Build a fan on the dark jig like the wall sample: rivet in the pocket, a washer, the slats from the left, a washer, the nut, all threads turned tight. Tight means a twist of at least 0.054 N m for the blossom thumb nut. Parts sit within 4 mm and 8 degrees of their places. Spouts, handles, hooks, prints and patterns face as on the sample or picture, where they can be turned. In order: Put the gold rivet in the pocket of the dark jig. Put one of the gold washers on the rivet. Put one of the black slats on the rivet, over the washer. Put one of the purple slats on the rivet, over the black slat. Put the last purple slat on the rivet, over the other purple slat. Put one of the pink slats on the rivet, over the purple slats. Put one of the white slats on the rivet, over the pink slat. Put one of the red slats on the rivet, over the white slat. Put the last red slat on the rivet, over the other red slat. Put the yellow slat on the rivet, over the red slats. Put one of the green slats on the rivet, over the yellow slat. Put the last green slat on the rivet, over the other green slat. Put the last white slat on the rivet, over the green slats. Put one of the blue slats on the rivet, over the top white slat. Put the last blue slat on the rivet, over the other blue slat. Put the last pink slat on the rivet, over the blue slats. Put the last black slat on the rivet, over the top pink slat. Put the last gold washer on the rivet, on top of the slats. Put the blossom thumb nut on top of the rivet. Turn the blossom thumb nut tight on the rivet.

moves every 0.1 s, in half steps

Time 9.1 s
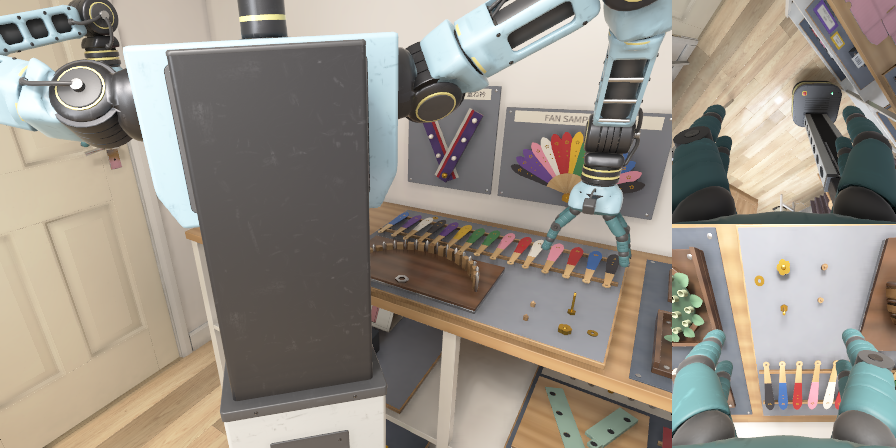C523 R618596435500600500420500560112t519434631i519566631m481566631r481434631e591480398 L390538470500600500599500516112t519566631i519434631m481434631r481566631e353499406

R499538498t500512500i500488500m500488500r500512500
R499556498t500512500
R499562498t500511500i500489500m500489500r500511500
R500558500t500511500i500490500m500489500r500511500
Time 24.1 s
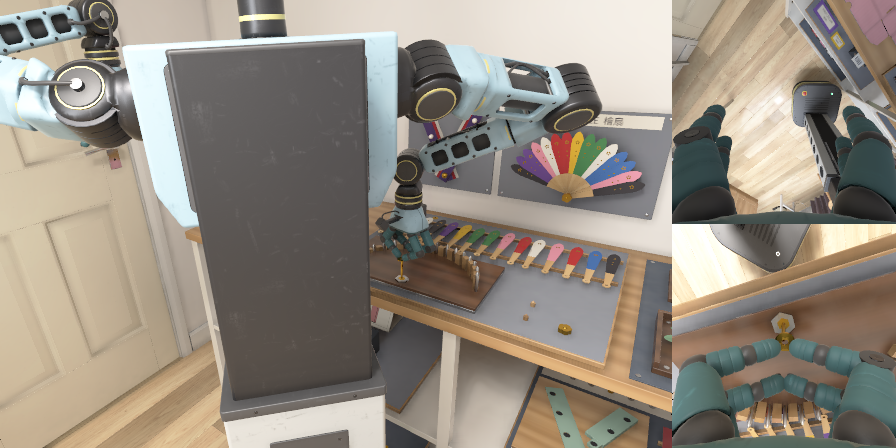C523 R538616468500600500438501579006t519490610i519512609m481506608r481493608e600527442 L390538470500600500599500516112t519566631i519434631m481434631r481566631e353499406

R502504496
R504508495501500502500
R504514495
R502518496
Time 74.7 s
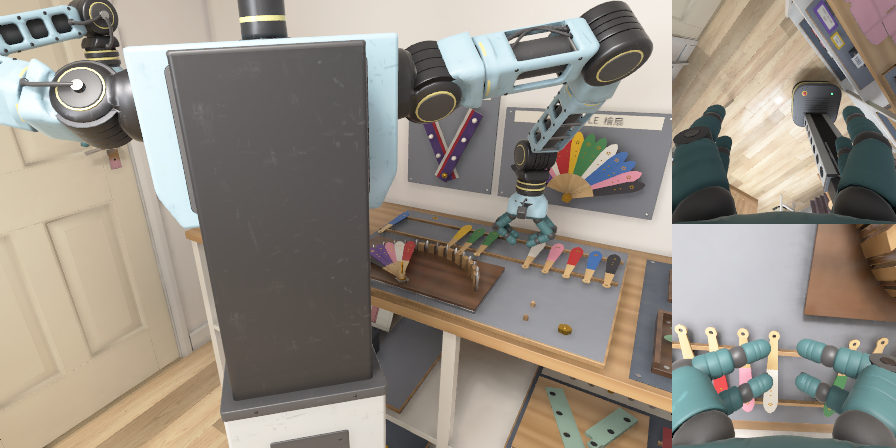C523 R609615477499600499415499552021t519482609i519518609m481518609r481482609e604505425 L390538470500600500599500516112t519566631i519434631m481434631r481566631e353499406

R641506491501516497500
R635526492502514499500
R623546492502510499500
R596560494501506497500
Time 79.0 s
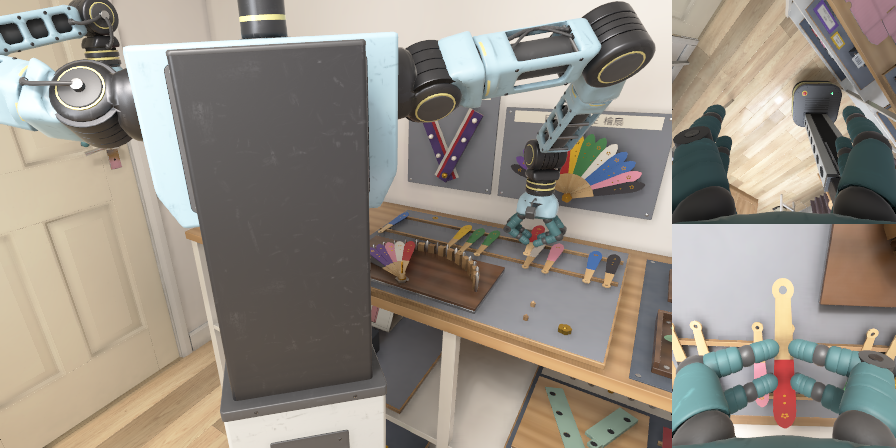C523 R609615477501600500417500555007t519489609i519511609m481514609r481486609e604505424 L390538470500600499599500516112t519566631i519434631m481434631r481566631e353499406

R350494505499492503500
R350496505499492503500
R349496503501492502500
R349496503501492502500
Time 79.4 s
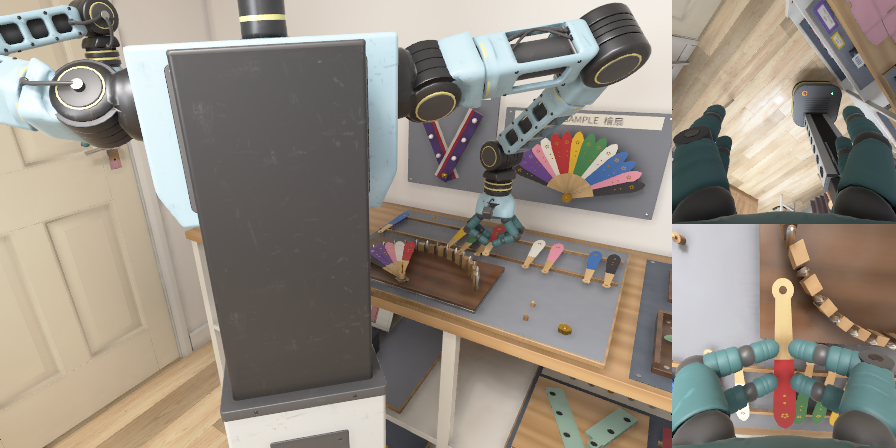C523 R586614478500600500414500551007t519489609i519511609m481514609r481486609e604506425 L390538470500600499599500516112t519566631i519434631m481434631r481566631e353499406

R351496504501492502500
R351498504501492502500
R352498506501492502500
R356498504500492500500
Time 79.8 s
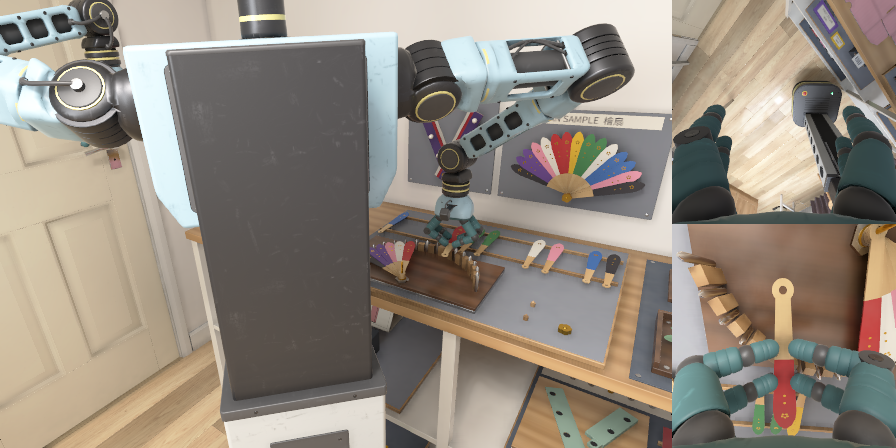C523 R562614478500600500412500548007t519489609i519511609m481514609r481486609e604512432 L390538470500600500599500516112t519566631i519434631m481434631r481566631e353499406

R372500503
R390502502500496500500
R413506502501496502500
R428510500
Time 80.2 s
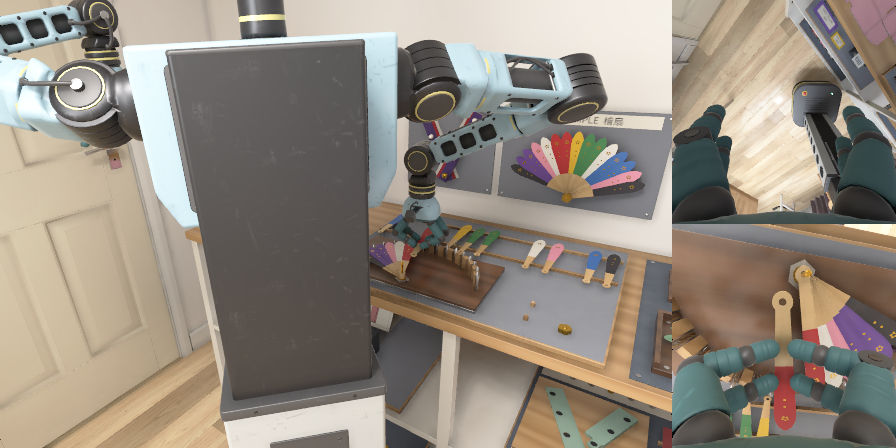C523 R545615479500600500411500545006t519489609i519511608m481513609r481487609e601523440 L390538470500600500599500516112t519566631i519434631m481434631r481566631e353499406

R453508500
Ri500498499
hold
hold
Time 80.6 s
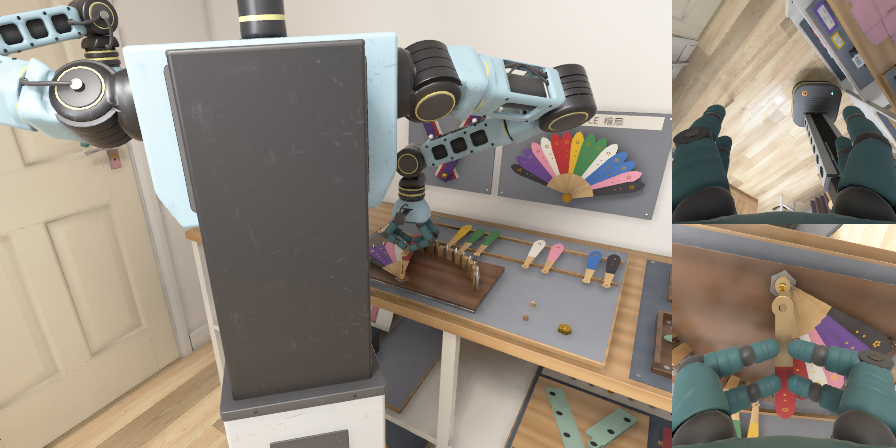C523 R541616479500600500411500545006t519489609i519511608m481510607r481490607e600527443 L390538470500600500599500516112t519566631i519434631m481434631r481566631e353499406

hold
hold
Rt500503499i500497499m500499500r500501500
hold
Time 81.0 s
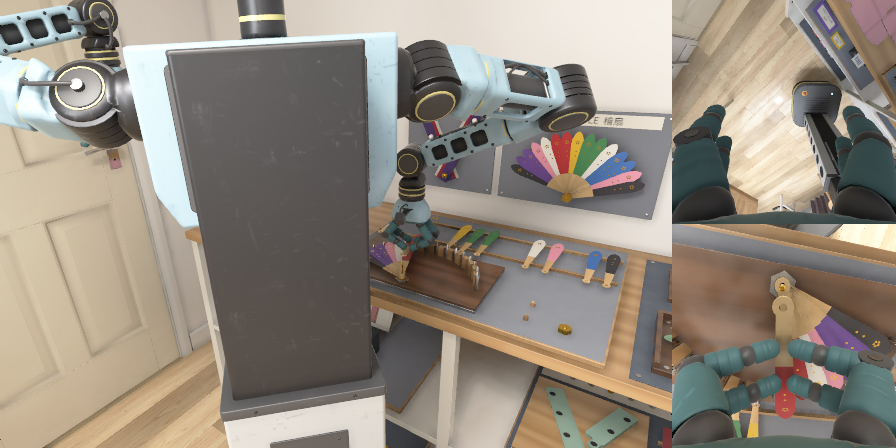C523 R541616479500600500411500545005t519490609i519511609m481510607r481490607e600527443 L390538470500600500599500516112t519566631i519434631m481434631r481566631e353499406

R503500498
Rt500503498i500495497m500499500r500501500
hold
hold
hold
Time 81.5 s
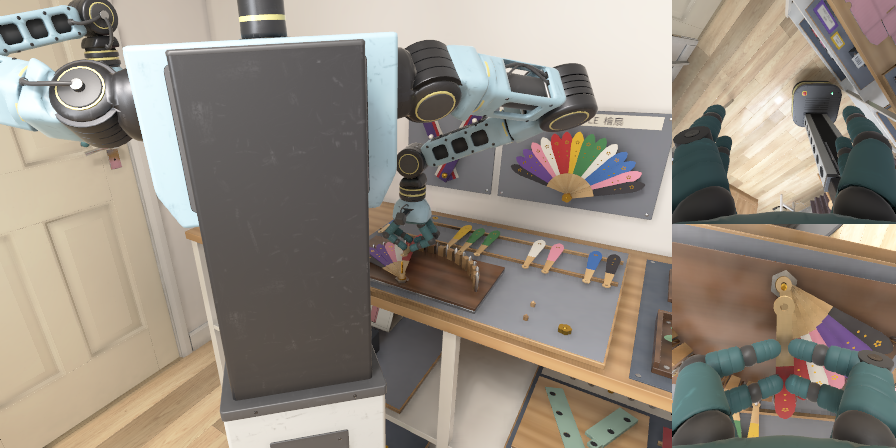C523 R541616479499600500411500545005t519490609i519511609m481509607r481491607e600527443 L390538470500600500599500516112t519566631i519434631m481434631r481566631e353499406

R494500485
R489500477
R489502477501500497500
R493500483
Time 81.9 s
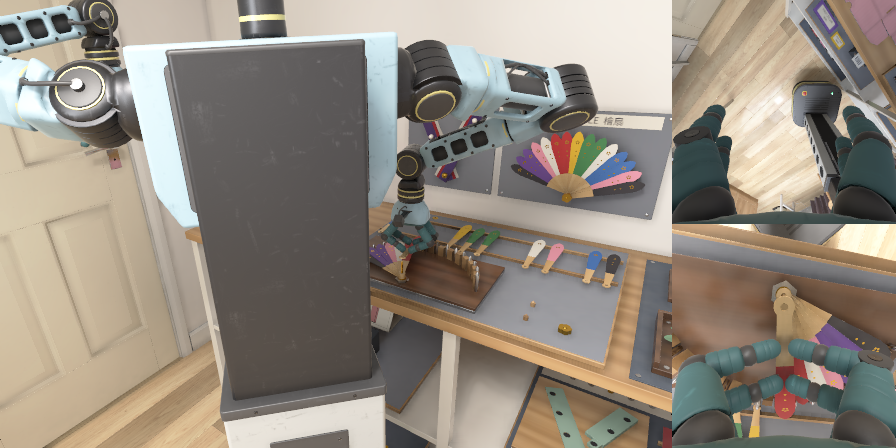C523 R540616477500600500411500545005t519490609i519511609m481509607r481491607e600527443 L390538470500600500599500516112t519566631i519434631m481434631r481566631e353499406

hold
R500500496
hold
hold
R502504499499500503500
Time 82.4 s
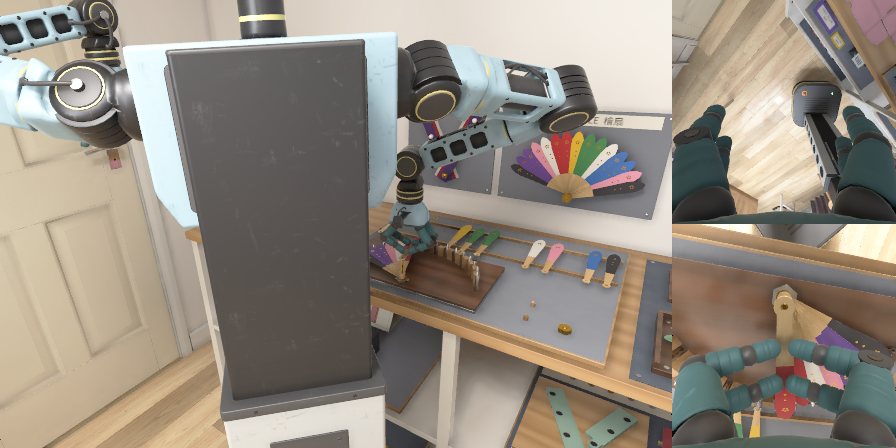C523 R540616476501600500411500545005t519490609i519511609m481509607r481491607e600527443 L390538470500600500599500516112t519566631i519434631m481434631r481566631e353499406

R502510499
R501516497
R499522498
R499532498
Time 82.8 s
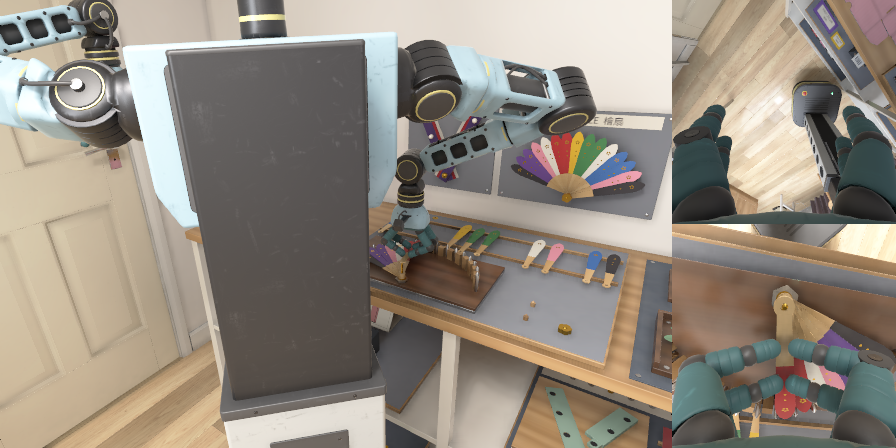C523 R540618476500600500411500545005t519490609i519511609m481509607r481491607e599528443 L390538470500600500599500516112t519566631i519434631m481434631r481566631e353499406

R499540498t500502499i500496498
R501536497t500501500i500499499
R501524497t500499500i500501500m500501500r500499500
Rt500496500i500504500m500503500r500497500
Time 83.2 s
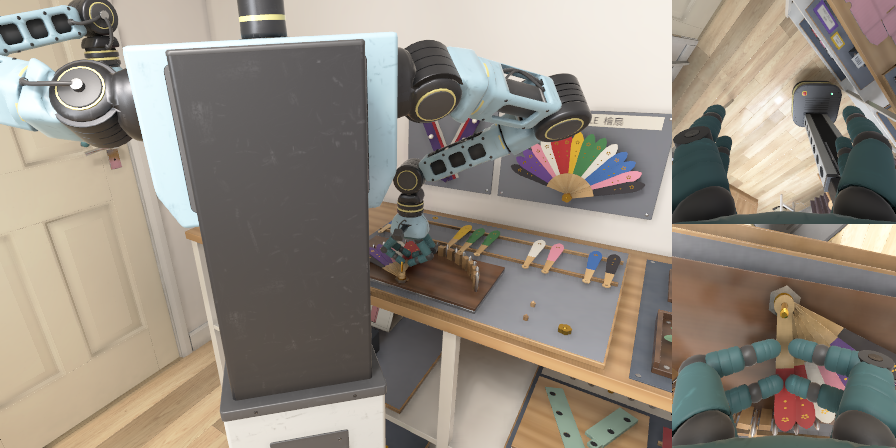C523 R540624476500600500411500545006t519490609i519511609m481509607r481491607e598531444 L390538470500600500599500516112t519566631i519434631m481434631r481566631e353499406

Rt500494500i500506500m500506500r500494500
Rt500493500i500507500m500508501r500492501
Rt500495500m500507502r500493502
Rr500495502
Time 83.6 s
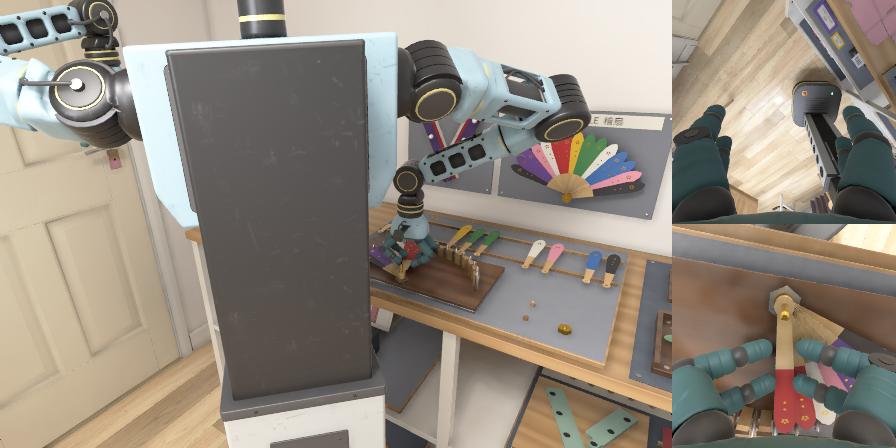C523 R540624476500600500411500545020t519482609i519518610m481516608r481484608e598531444 L390538470500600500599500516112t519566631i519434631m481434631r481566631e353499406

hold
hold
R503488501
R509476507
R527462526500504500500
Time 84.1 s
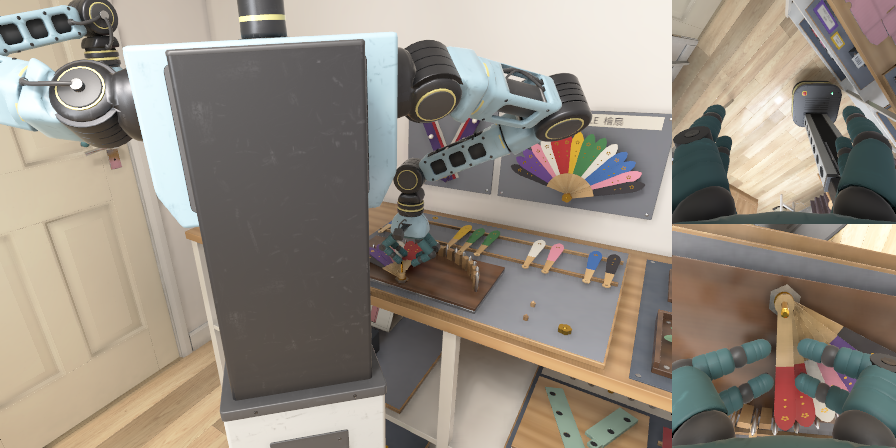C523 R540623476500600500411500545021t519482609i519519610m481518609r481482609e599530444 L390538470500600500599500516112t519566631i519434631m481434631r481566631e353499406

R548454550500508500500
R571456574500510500500
R589462592500512500500
R599474602500514500500
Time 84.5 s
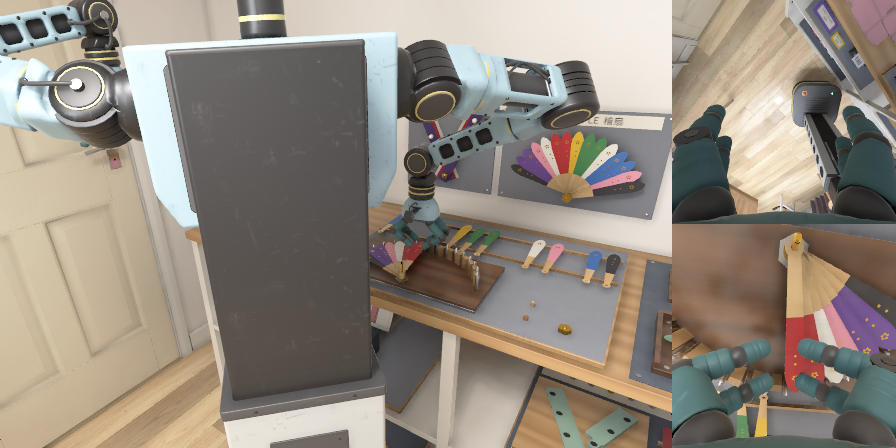C523 R547617484500600500412500548021t519482609i519519610m481518609r481482609e600525442 L390538470500600500599500516112t519566631i519434631m481434631r481566631e353499406

R602484607500516500500
R605494607502516499500
R603502609502514499500
R600524603502512499500e479528540
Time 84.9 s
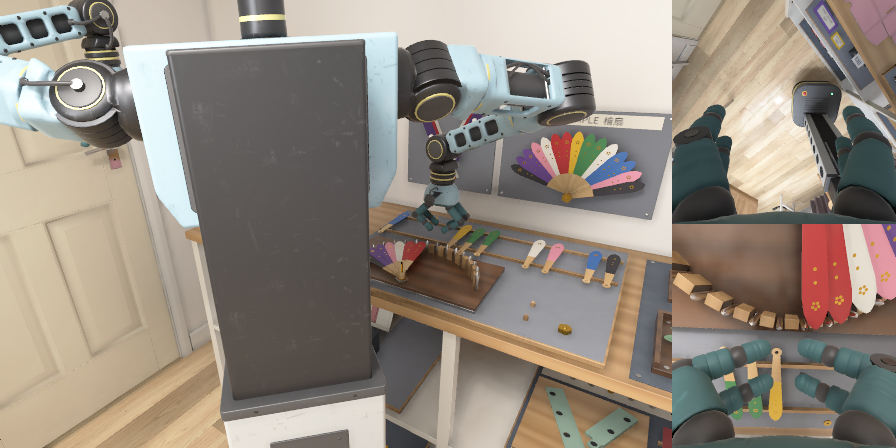C523 R563615501499600499417500555021t519482609i519519610m481518609r481482609e600525444 L390538470500600500599500516112t519566631i519434631m481434631r481566631e353499406

R591546595502510499500
R571564574
R552568553
R531552528
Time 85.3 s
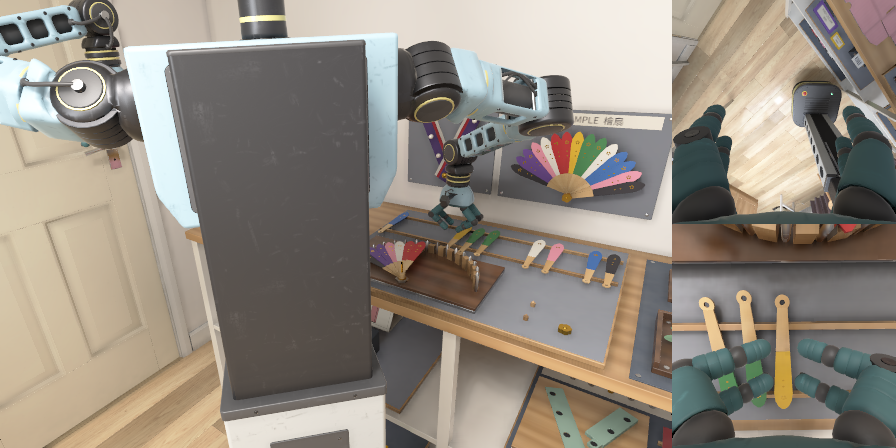C523 R578623517499600499420499559021t519482609i519519610m481518609r481482609e595532451 L390538470500600500599500516112t519566631i519434631m481434631r481566631e353499406

hold
hold
hold
hold
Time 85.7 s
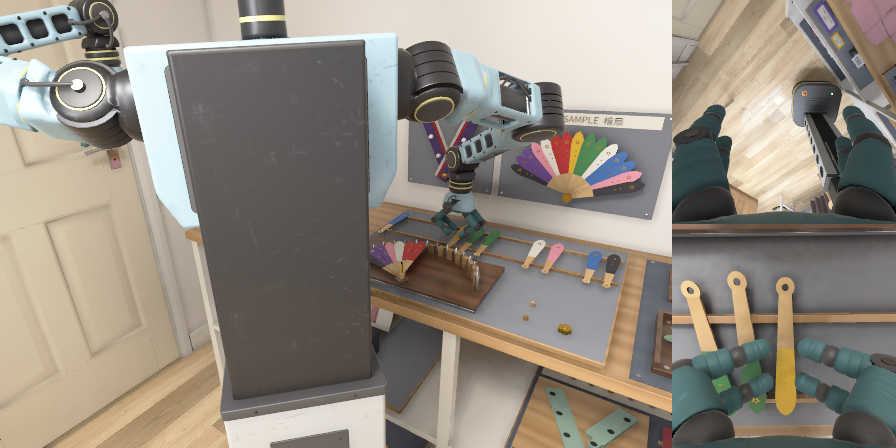C523 R580627518499600500420500560021t519482609i519519610m481518609r481482609e593534453 L390538470500600500599500516112t519566631i519434631m481434631r481566631e353499405

hold
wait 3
R497498499
hold
hold
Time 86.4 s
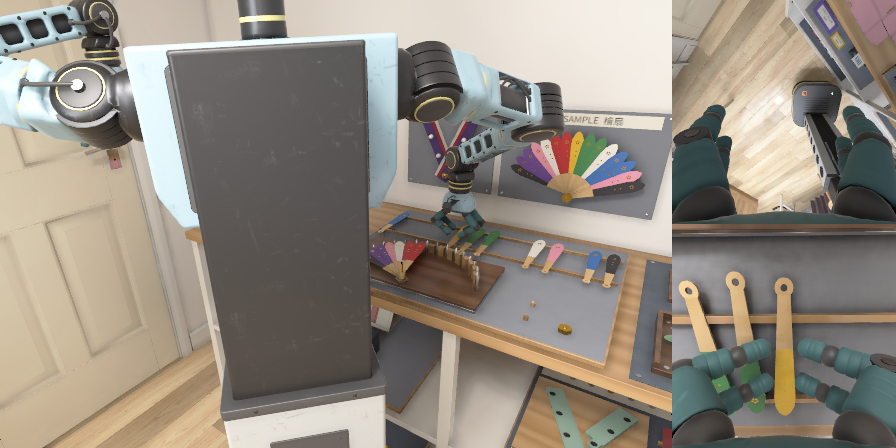C523 R579627519500600500420500559021t519482609i519519610m481518609r481482609e593534453 L390538470500600500599500516112t519566631i519434631m481434631r481566631e353499406

hold
hold
R498508497500502500500
R498518497
R498526497
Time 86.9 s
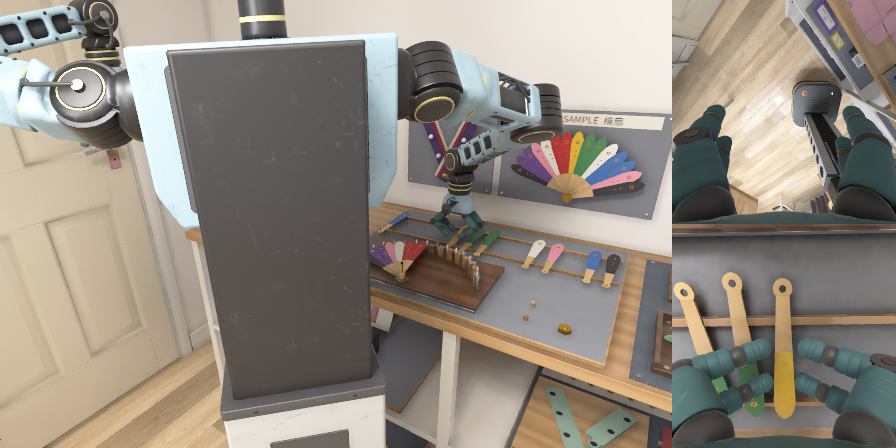C523 R579628519500600500420500560021t519482609i519519610m481518609r481482609e593535453 L390538470500600500599500516112t519566631i519434631m481434631r481566631e353499406

R498528497t500505500i500494499m500495500r500505500
R501518497
R501508497t500505500
Rt500505500i500495500
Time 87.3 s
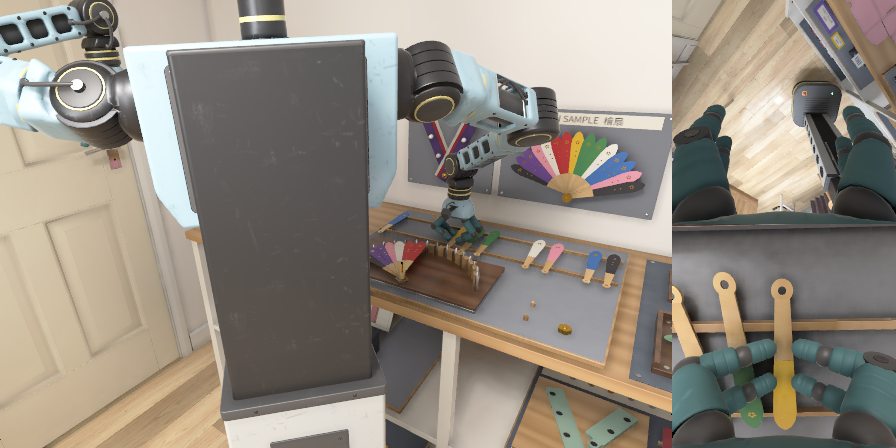C523 R579631518500600500420500560011t519487609i519514609m481514609r481486609e592536454 L390538470500600500599500516112t519566631i519434631m481434631r481566631e353499406

Rt500505500i500495500m500501500r500499500
R499500498t500500499r500499500
Rt500500499i500499500m500499500r500501500
Rt500502498i500497498m500496498r500504498
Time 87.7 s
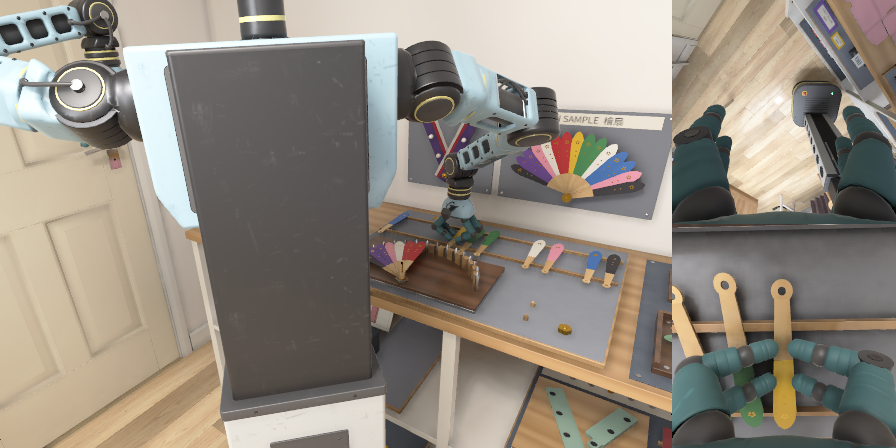C523 R579631518500600500420500560007t519488609i519511609m481515609r481485609e592536454 L390538470500600500599500516112t519566631i519434631m481434631r481566631e353499406

Rm500495498r500505498
R501498497t500503499
R499488498i500497498
R497474495
R487452487
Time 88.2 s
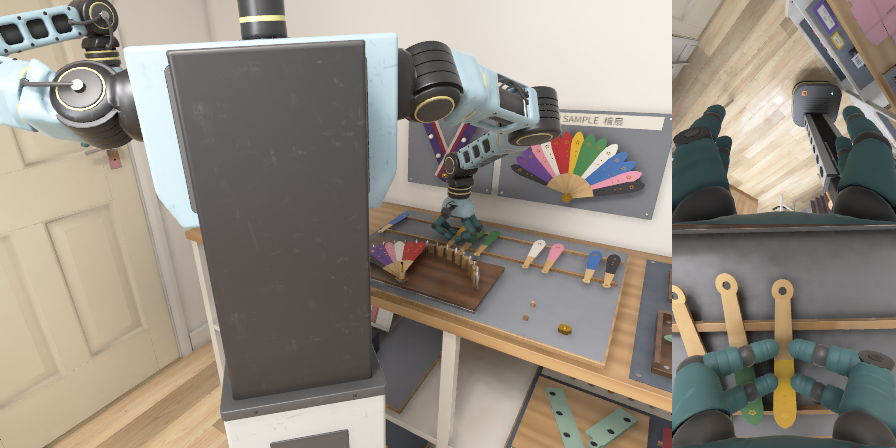C523 R579630518500600500420500560007t519489609i519511609m481514609r481487609e593536454 L390538470500600499599500516112t519566631i519434631m481434631r481566631e353499406

R475434469
R453426444
R432432420
R414450402
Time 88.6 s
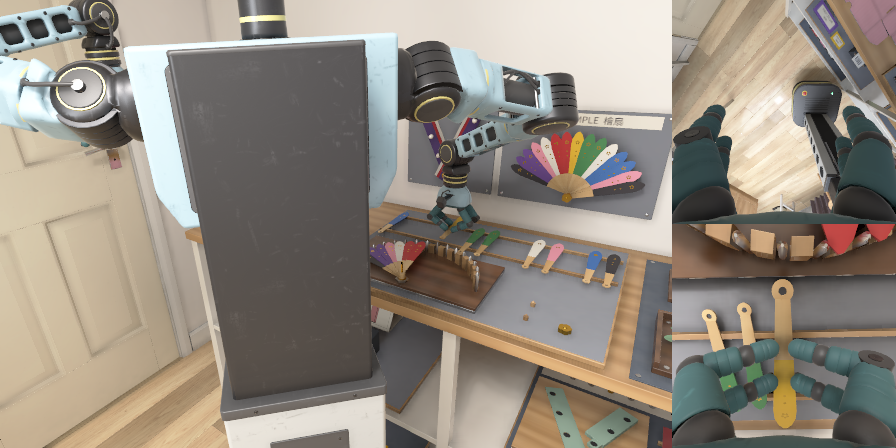C523 R573620512500600501420500560007t519489609i519511609m481514609r481487609e597529448 L390538470500600499599500516112t519566631i519434631m481434631r481566631e353499406

R404468389
R400480385
R397486384
R401490387
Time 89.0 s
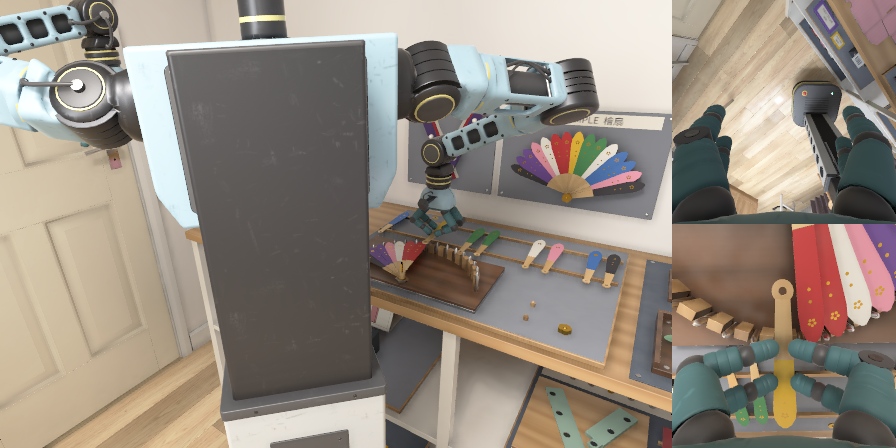C523 R558615495500600501420500560007t519489609i519511609m481514609r481487609e601524442 L390538470500600499599500516112t519566631i519434631m481434631r481566631e353499406

R407494393
R421502410
R441508431
R463508457
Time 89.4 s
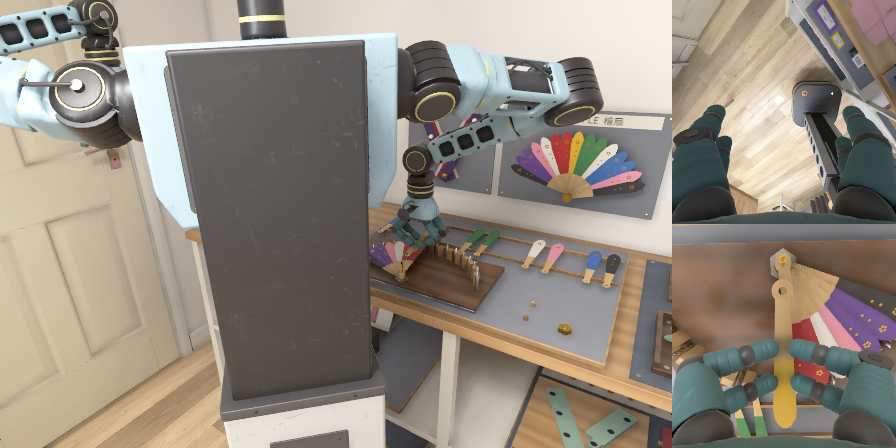C523 R545615480500600500420500560007t519489609i519511609m481514609r481487609e601525441 L390538470500600500599500516112t519566631i519434631m481434631r481566631e353499406

hold
hold
hold
R500500496
